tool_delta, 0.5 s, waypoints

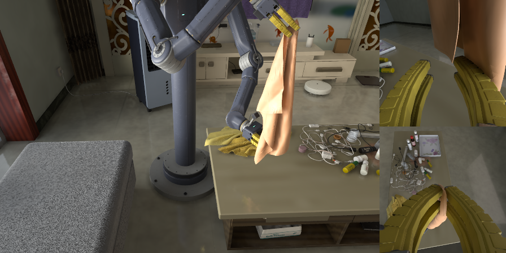R 347 251 944, 76 64 -13, -17 0 -99, 0. L 375 747 956, 68 13 -72, -73 0 -68, 38. Camera 1455, 0 56 83, 100 1 0

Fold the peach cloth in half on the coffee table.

R500500500 L539507487500500500499
